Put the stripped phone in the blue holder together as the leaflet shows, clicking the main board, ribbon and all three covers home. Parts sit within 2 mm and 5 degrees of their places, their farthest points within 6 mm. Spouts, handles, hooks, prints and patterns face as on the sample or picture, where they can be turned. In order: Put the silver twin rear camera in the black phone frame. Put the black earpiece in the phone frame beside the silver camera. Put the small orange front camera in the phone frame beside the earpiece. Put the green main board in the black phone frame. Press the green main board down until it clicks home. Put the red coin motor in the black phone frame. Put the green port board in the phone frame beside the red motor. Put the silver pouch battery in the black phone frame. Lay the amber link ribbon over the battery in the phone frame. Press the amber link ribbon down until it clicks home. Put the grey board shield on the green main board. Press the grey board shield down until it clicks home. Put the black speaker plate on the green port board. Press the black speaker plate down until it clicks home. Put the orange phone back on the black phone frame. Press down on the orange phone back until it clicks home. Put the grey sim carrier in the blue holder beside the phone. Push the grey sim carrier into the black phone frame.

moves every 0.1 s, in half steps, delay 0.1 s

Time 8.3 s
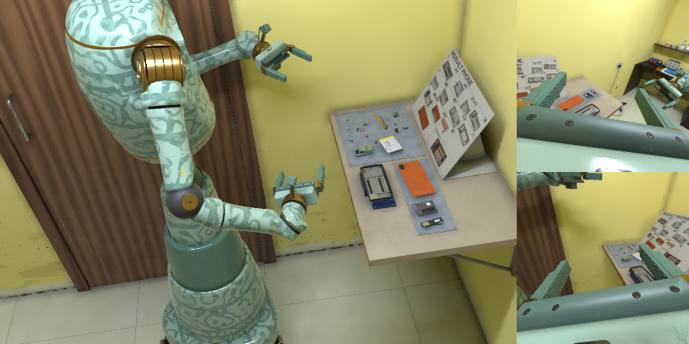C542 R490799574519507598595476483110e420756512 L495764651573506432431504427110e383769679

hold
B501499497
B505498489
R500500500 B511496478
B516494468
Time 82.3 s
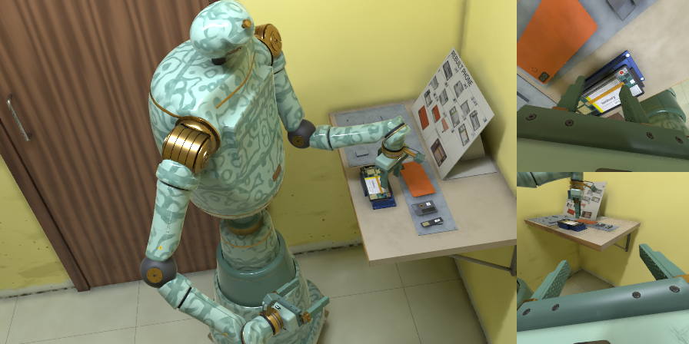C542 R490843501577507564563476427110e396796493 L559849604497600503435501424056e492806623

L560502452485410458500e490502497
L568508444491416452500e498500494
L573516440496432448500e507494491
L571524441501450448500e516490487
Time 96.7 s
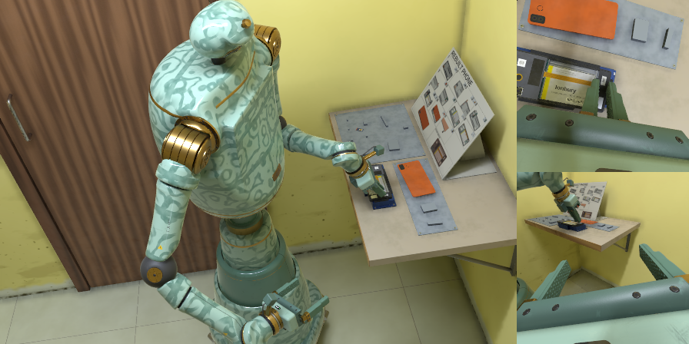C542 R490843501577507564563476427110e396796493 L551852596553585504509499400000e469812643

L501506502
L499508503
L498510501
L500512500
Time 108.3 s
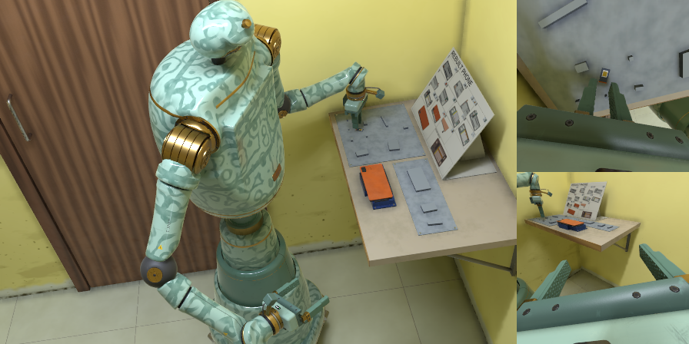C542 R490843502577507564563476427110e396796493 L542859690500600499456499410021e473809667

L499502498500500500500
hold
hold
L500510500
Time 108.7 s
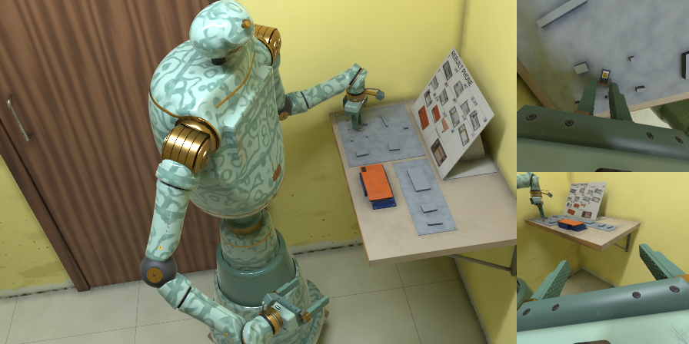C542 R490843502577507564563476427110e396796493 L542860690500600499456500410021e474810666

L502520499e508504477
L502518499e510506472
L499510498e508504477
Le506504483
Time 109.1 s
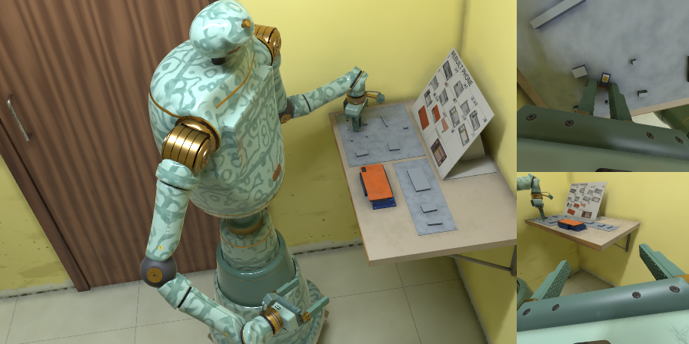C542 R490843501577507564563476427110e396796493 L542863690500600499456500410021e475810662

hold
hold
hold
L500500500500500500495
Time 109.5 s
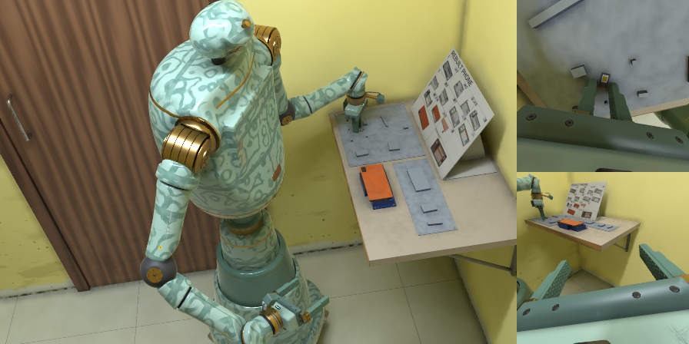C542 R490843502577507564563476427110e396796493 L542864690500600500456500410021e476811660

hold
L500502500500500500495
hold
L500502500500500500496
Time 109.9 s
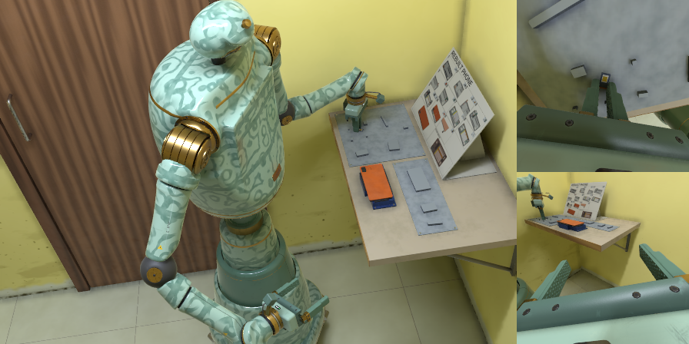C542 R490843501577507564563476427110e396796493 L542864690500600500456500410014e476811660

hold
L500502500500500500496
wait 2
L500490500e503500492
L499478496e503502490
L491464482500496500500e492504486
L479458459500492500500e476504484
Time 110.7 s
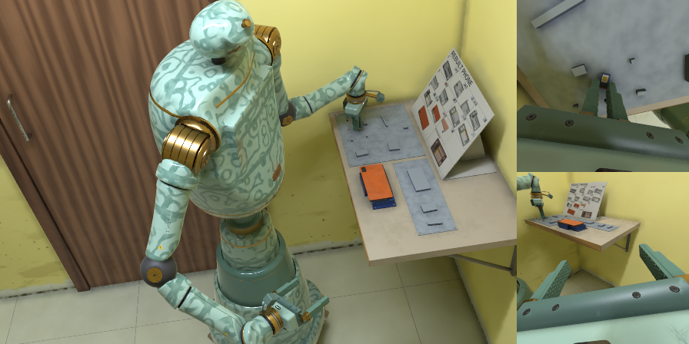C542 R490843502577507564563476427110e396796493 L542861690501600500456500410013e476811659

L465460424501486502500
L454466391501480502500
L452474371499474503500
L459480361499472503500e446500453
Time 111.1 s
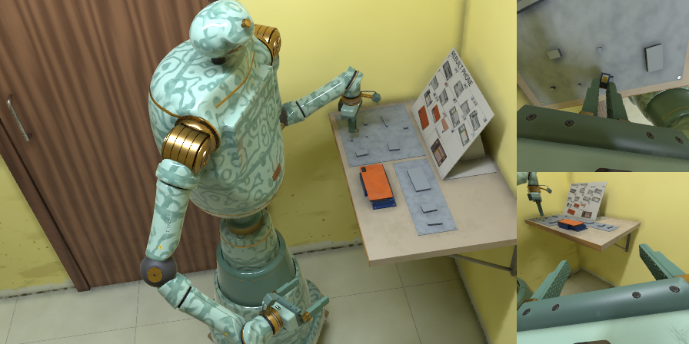C542 R490843502577507564563476427110e396796493 L536853675501600501465501406013e468812652

L467488358499472503500e454496482
L474494355499474503500e470496499
L484498353499474503500e494500500
L492502352499472503500e514502488
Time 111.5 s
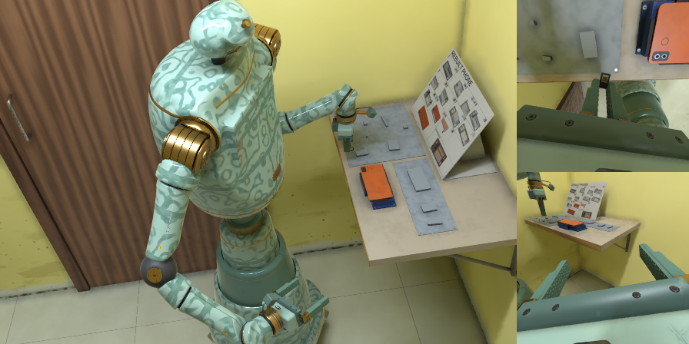C542 R490843502577507564563476427110e396796493 L529850645499600501484501401013e458812645

L501504353497472503500e532504477
L511508355496474501500e549502472
L516512368498476501500e555502471
L518514389498478501500e554498468
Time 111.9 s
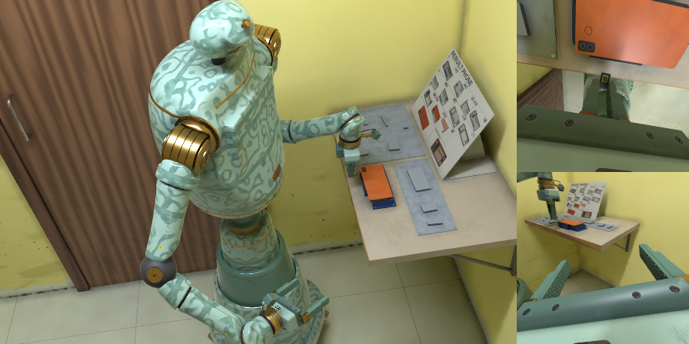C542 R490843501577507564563476427110e396796493 L528850618498600500502500400013e465812641

L516516418498484501500e540498471
L512518445498490501500e528496478
L507516469e512498487
L504510488499498498500
